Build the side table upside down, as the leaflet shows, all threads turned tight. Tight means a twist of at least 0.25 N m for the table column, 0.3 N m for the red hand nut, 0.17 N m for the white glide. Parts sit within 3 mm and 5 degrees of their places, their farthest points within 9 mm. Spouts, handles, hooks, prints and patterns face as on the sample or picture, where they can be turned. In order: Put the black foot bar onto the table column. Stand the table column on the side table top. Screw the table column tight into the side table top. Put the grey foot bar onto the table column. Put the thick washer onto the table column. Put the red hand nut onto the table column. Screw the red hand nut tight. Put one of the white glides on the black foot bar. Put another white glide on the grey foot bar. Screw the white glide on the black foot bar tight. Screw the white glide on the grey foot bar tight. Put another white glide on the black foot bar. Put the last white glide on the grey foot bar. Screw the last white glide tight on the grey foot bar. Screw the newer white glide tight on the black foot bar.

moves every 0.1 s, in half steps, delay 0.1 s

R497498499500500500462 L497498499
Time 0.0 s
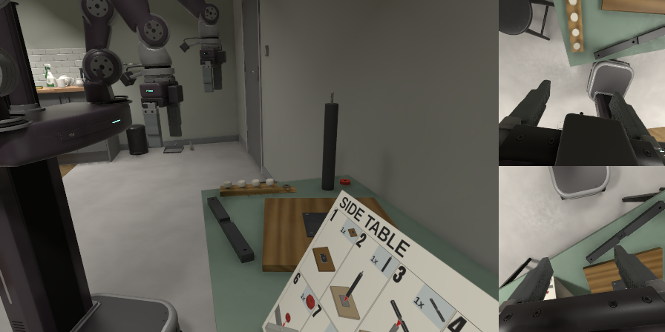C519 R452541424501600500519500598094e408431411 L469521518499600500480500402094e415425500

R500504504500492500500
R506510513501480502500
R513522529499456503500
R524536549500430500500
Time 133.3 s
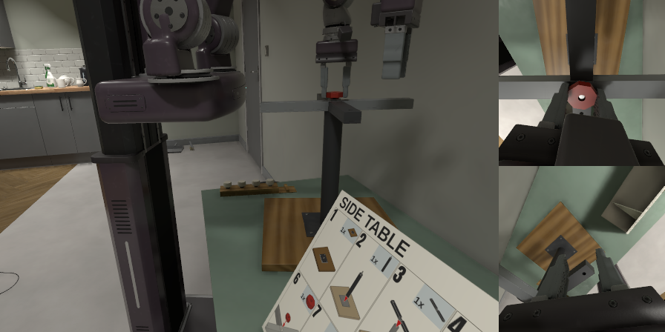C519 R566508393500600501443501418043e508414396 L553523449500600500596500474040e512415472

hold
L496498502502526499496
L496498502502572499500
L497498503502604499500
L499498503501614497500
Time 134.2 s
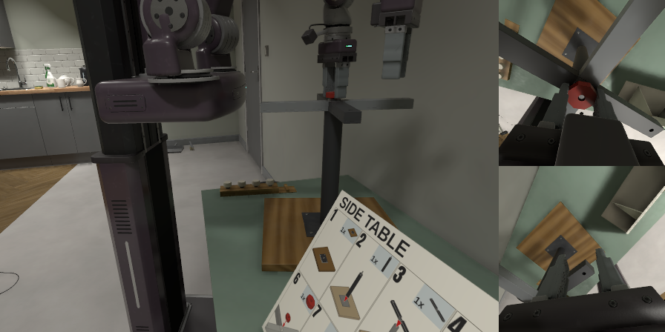C519 R566508393500600501443501418043e508414396 L553523449499600500512500401040e512415472

L498498501501616497500
L499498503501616497500
L498498501501616497500
L498498501501614497500
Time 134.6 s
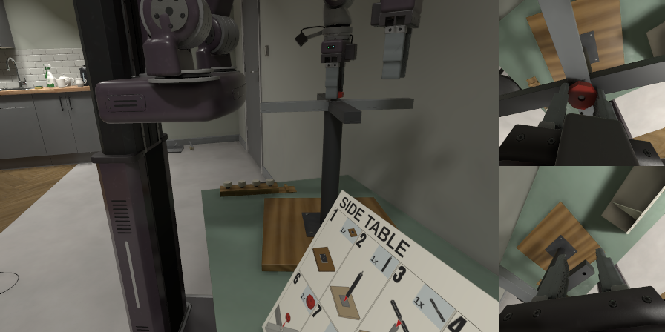C519 R566508393500600501443501418043e508414396 L553523449500600500433500425040e512415472

L498498501501616497500
L498498501501616497500
L498498501501614497500
L498498501500614496500
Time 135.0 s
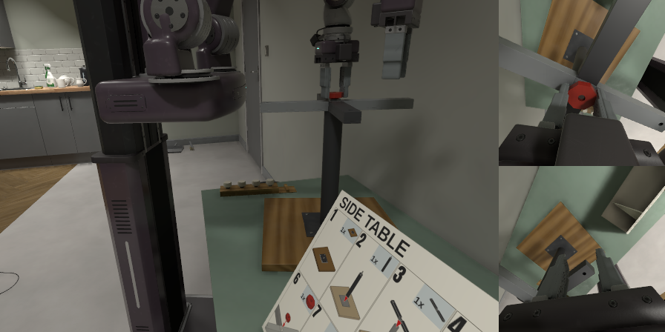C519 R566508393500600501443501418043e508414396 L553523449499600500400499501040e512415472

L498498501500616496500
L498498501501614497500
L498498501499590498500
L498498501499546498500
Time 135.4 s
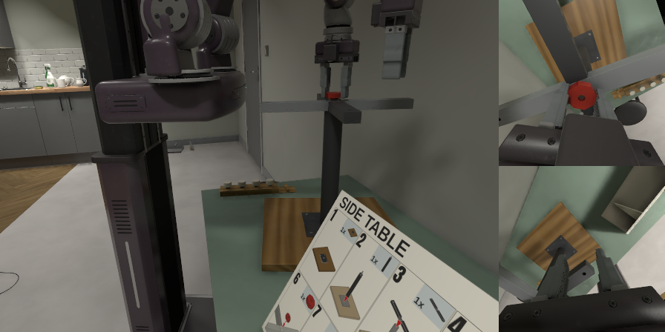C519 R566508393500600501443501418043e508414396 L553523449499600500433499574040e512415472

hold
hold
L498498501499502498516
hold
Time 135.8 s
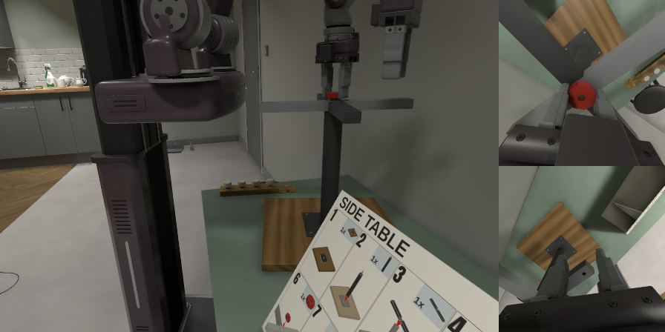C519 R566508393500600501443501418043e508414396 L553523449500600500441500581040e512415472

hold
hold
L498496501
L498484501
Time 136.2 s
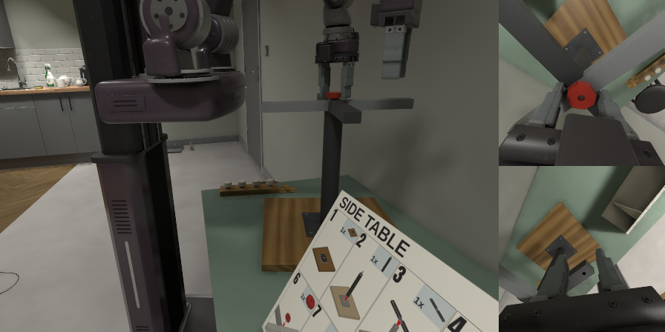C519 R566508393500600501443501418043e508414396 L553523449500600500442500581056e512415472

L496468502500498500500
L495452502500494500500
L492444506500488500500
L483460516500466500500
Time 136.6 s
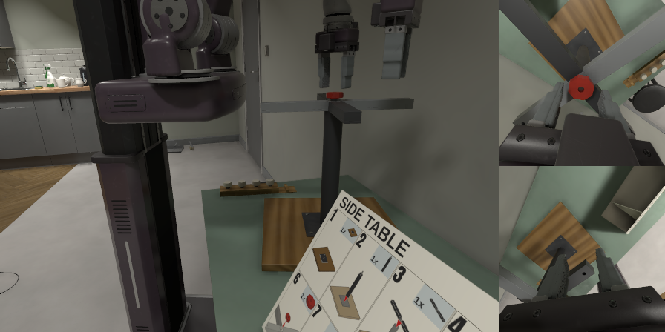C519 R566508393500600501443501418043e508414396 L553514449501600500438501578056e507411475

L473486527498442501487
L464506538498418501500
L458518545499402503500
L456526548501394502500
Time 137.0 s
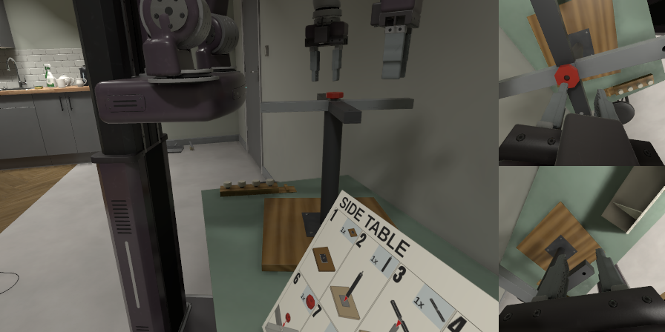C519 R566508393500600501443501418043e508414396 L546514457501600499406501534043e501409479

L458532549501392502500
L463534545500394500500
L468536541500398500500
L474532535501412502500
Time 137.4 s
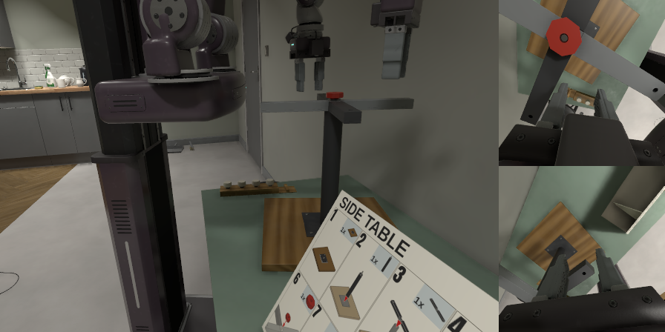C519 R566508393500600501443501418043e508414396 L538522466501600500409501458043e500409482

L481528530499426503500
L486522524500444500500
L489516516500460500500
L493510510500476500500
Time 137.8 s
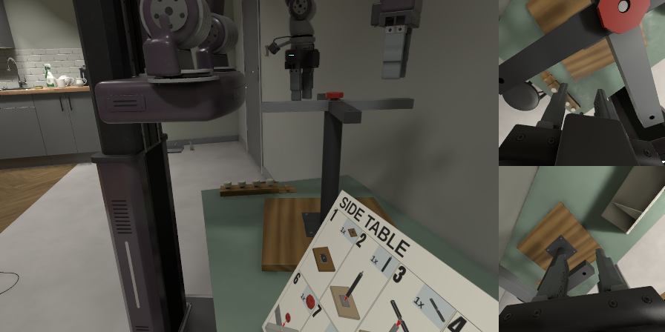C519 R566508393500600501443501418043e508414396 L535527471500600500436500423043e501410483

L496504506500488500500
hold
L498500501500498500500
hold
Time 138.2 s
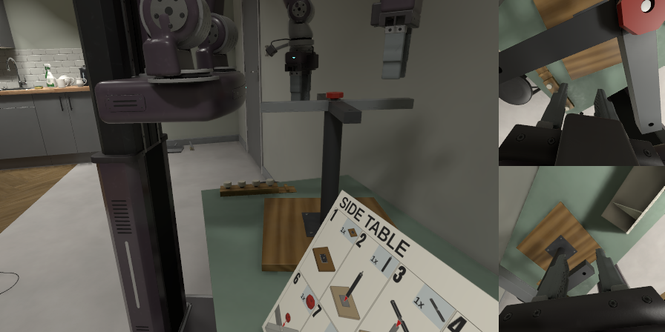C519 R566508393500600501443501418043e508414396 L535528472500600500441500419043e502411483

hold
B500500501
B498499507
B495497518
L496498500 B491495532
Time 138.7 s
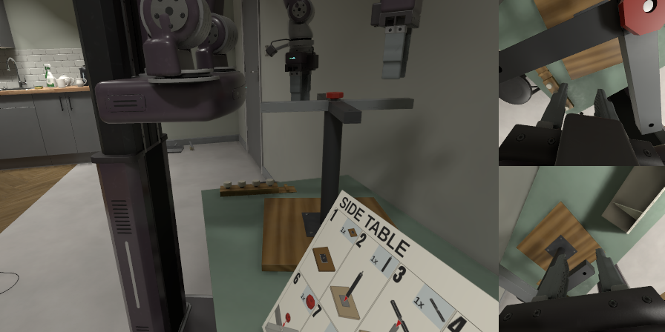C519 R567508394500600501445500417043e508414396 L535528473500600500442500418043e500411484

B488493545
B485492556
B483490565
B481489572
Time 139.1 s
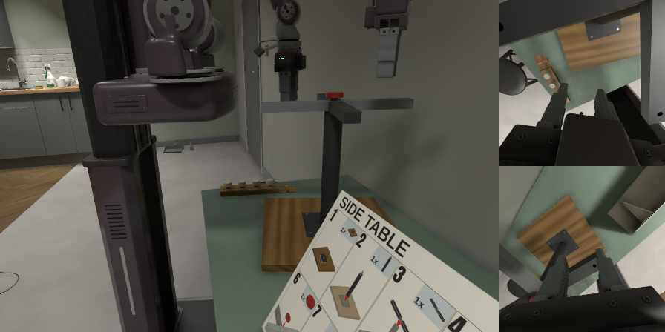C519 R567508408500600501457501410043e509414402 L524528480500600500454500411043e487411487

B480488576
B480488577
B480488576
B481489572
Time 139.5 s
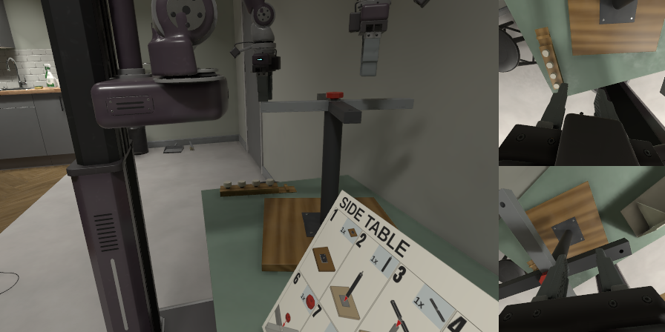C519 R564508428500600500478500402043e509414410 L506528490500600500475500403043e469411488

B483490566
B485491557
B487492548
B491495534
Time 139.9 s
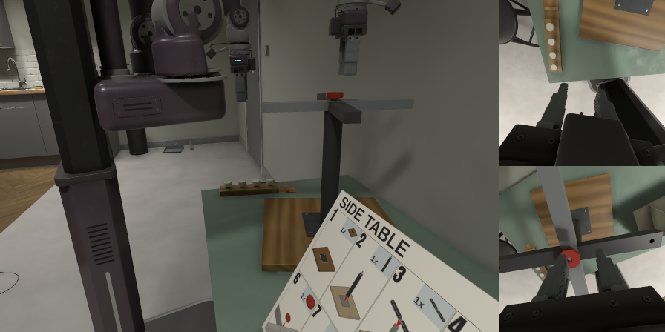C519 R558508444500600500497500400043e508414416 L490528494500600500494500400043e455411485

B495497521
B498500511
B499506514
B498515529
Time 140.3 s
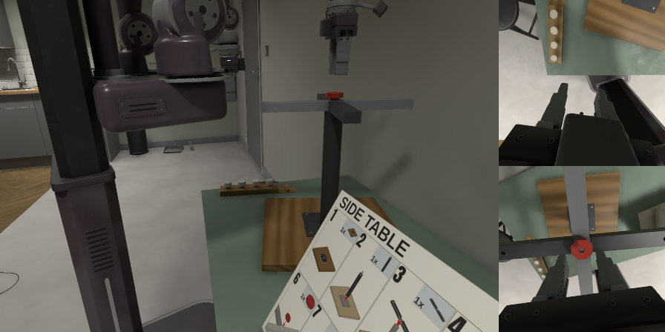C519 R556508449500600501503501400043e507414419 L485528495500600500500500400043e450411485

B496523546
B495527554
B495526554
B496521545
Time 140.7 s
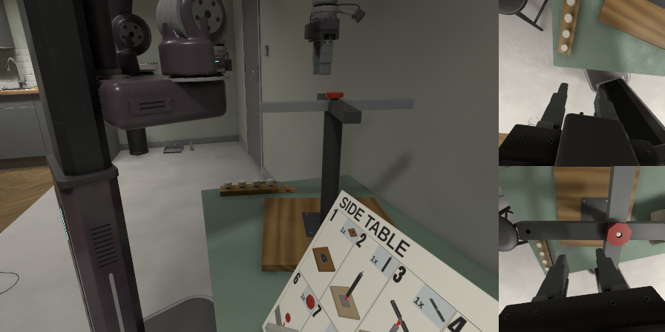C519 R545508473500600500516500401043e501414436 L469528508500600500513499401043e435411494

B498513528
hold
hold
hold
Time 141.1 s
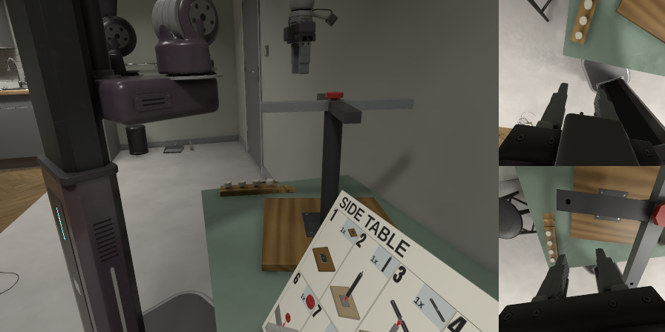C519 R539508484500600500523500403043e498414442 L460528514501600500520499402043e429411497

hold
hold
R488506507
R483522516499500498500
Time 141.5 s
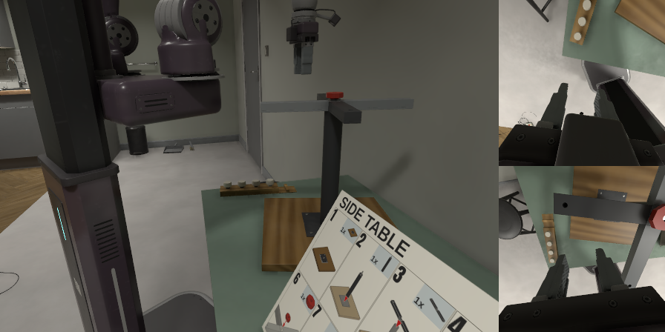C519 R539508483500600501523501403043e498414443 L460528513500600500520500402043e430411497

R474544529499502498500
R460562544500504500500
R448576556500504500500
R442586563500504500500
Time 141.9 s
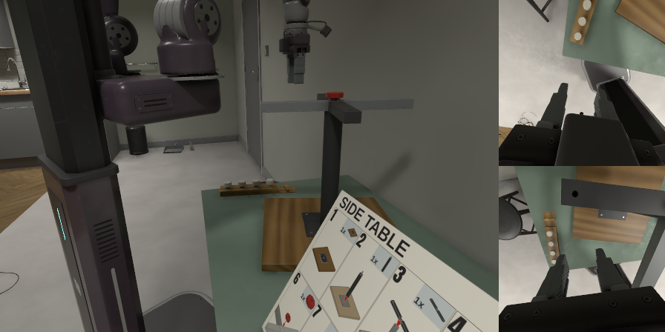C519 R534517489500600500521500402043e499417448 L461528513500600500520500402043e430411497

R442590563502506499500
R442592561502506499500
R443594560502506499500
R443598560502506499500
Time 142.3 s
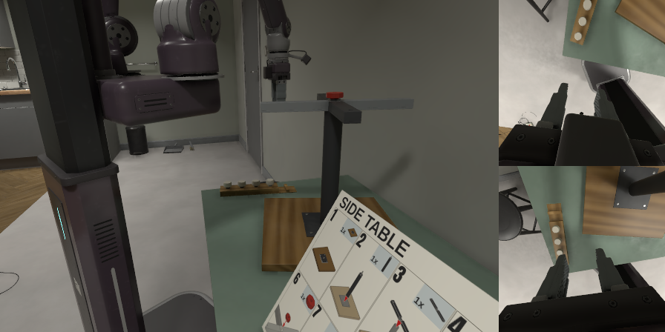C519 R522536503500600499517499402043e498429463 L460528514500600500520500402043e430411497

R447600558503508501500
R448600556503508501500
R453604551502508499500
R457610545502506499500
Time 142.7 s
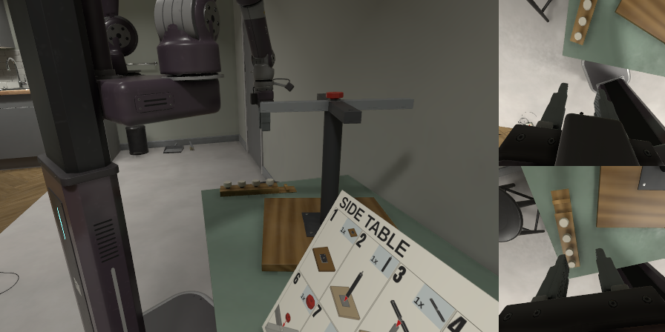C519 R510560517500600499511499401043e494451480 L460528514500600500520500402043e429411497

R464612538504506500500
R472612530504506500500
R482600519
R490584511
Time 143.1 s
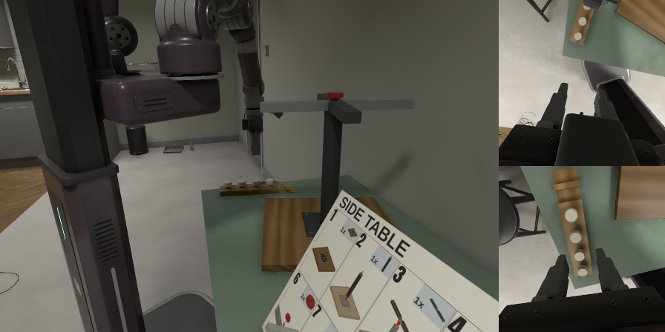C519 R503584525500600499507499400043e491473487 L460528514500600500520500402043e429411497

R495566504
R498548501
R500530500
R500514500
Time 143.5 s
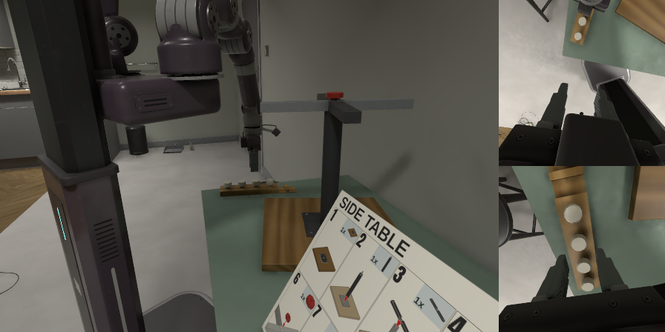C519 R502597526500600499507499400043e491484488 L460528514500600500520500402043e429411497

R500504500
hold
hold
hold
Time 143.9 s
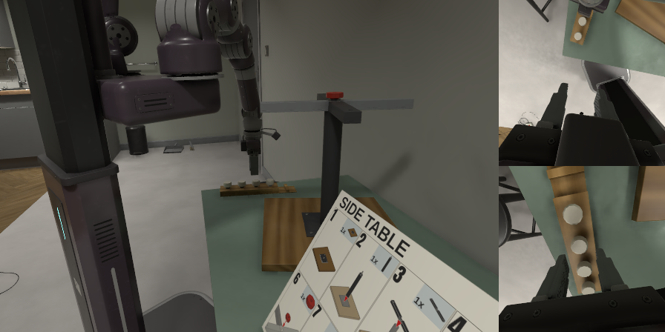C519 R502598527500600500507500400043e491485488 L460528514500600500520500402043e429411497

hold
R501498497
hold
R501498497
R501498497
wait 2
R503508501
R507518506
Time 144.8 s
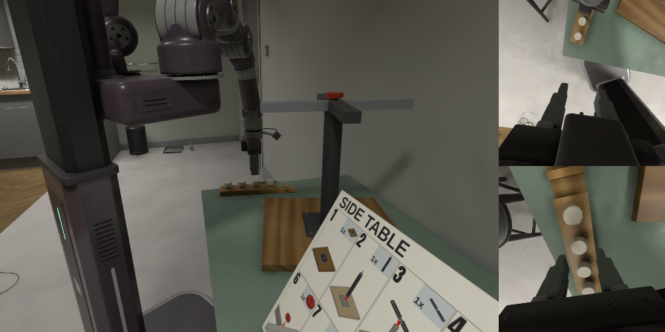C519 R503599527500600500507500400043e491486488 L460528514500600500520500402043e429411497

R508536503
R504548500
R502546499
R499536498
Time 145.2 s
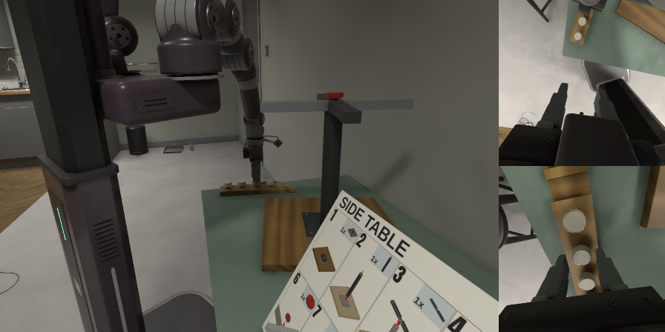C519 R504608527500600499507499400043e492496487 L460528514500600500520500402043e429411497

R499522498
R499512498
hold
hold
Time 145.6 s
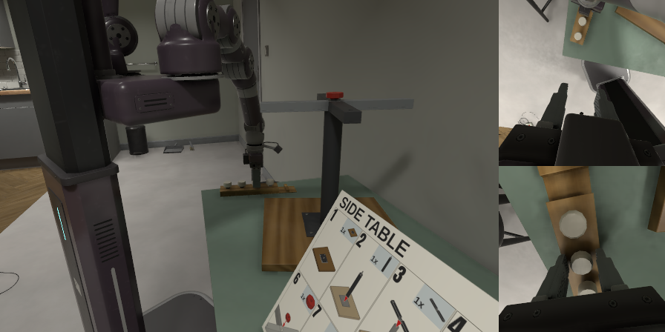C519 R504611528500600500507500400043e492500486 L460528514500600500520500402043e429411497

R499498498500502500483
hold
hold
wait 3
R500484500
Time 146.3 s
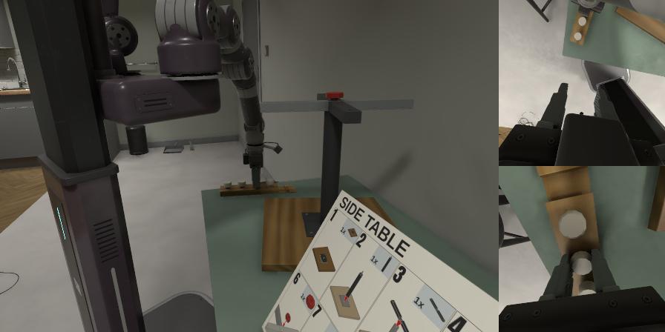C519 R504611527500600500506500400030e492500486 L460528514500600500520500402043e429411497

R499466498
R500440496500498500500
R503418488500498500500 L501500497500498500500
R514400468500496500500 L508504499500488500500
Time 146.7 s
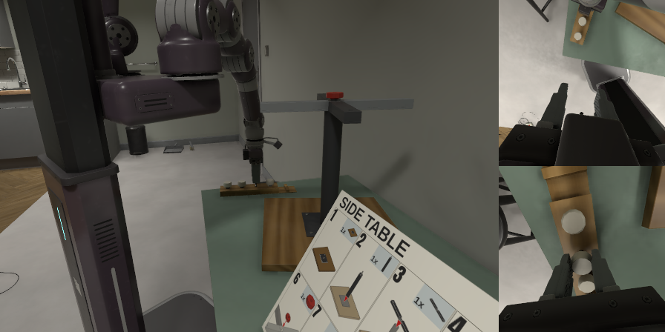C519 R504603527500600501507501400030e492487487 L460528514500600500520500402043e430411497

R525396443498496501500 L519512503500472500500
R532396429498494501500 L536526506500446500500
R534396424498494501500 L552540510500422500500
R535396421 L566550515500402500500
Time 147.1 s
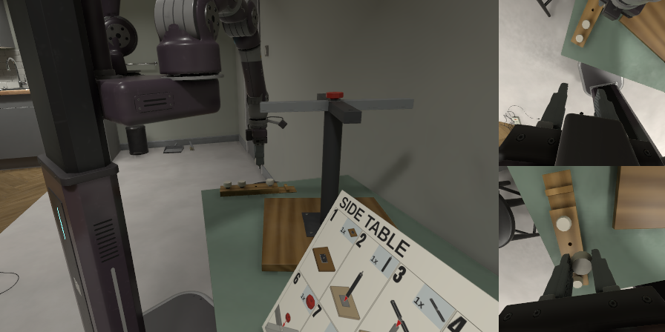C519 R509581515500600502510502401030e497461481 L466532515500600499547500412043e438415500

R533398422496496500500 L571552517500392500500
R533398422 L573554516502388499500
R534398419 L573556516501388497500
R534400419 L570558515501388497500
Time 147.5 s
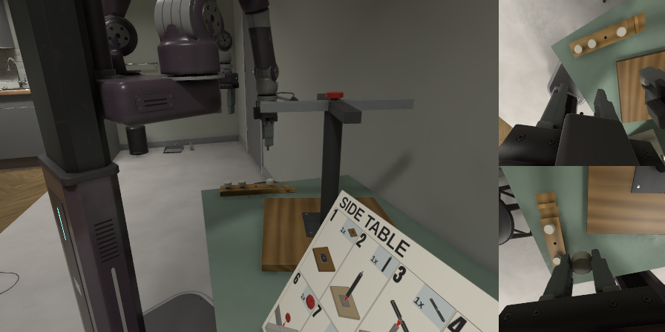C519 R517560499501600501513501401030e500439467 L481544519499600500596501471043e454427505

R532400420498500501500 L571560517501388497500
R533400422 L571562517501388497500
R535402421496502502500 L571566517501390497500
R535402421496504502500 L571572517501390497500
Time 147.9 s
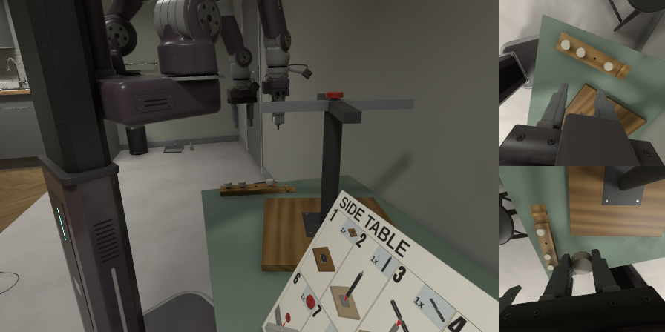C519 R524539482501600502513502401030e500422450 L496557522498600500586501550043e466442509

R534400419498506501500 L571582517500388496500
R535408415498510501500 L566594517500392496500
R537418405497512499500 L561604515501400497500
R537436392496516500500 L544604511501426497500
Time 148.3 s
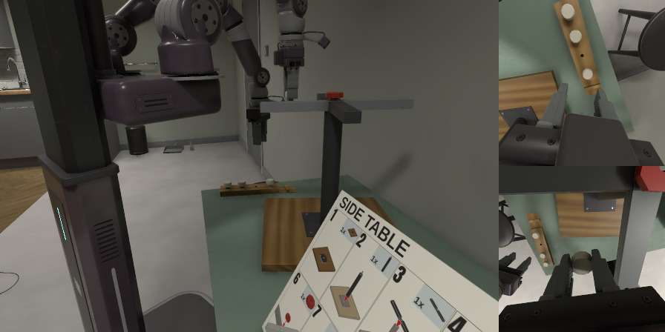C519 R532519465500600502507502400030e494411432 L511576526499600499525501597043e476465512

R536458384496520502500 L527594508501454497500
R534478378498524501500 L515572504503476497500
R533490376497528499500 L505552502503490497500
R530498375497528499500 L502532499
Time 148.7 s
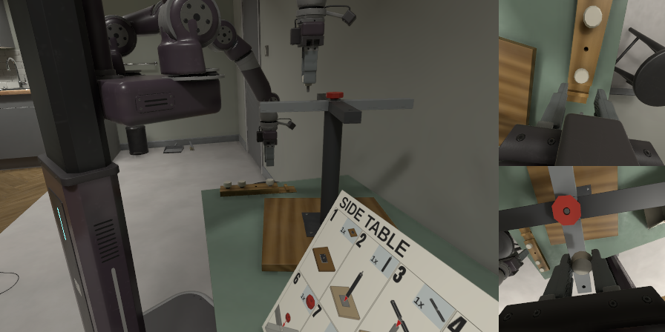C519 R539512440500600502491502400030e491408421 L517594527499600500494500600043e478483512

R527502383496526500500 L500518500
R525504397496524500500
R521504414497520499500
R516502436497514499500 L498498501
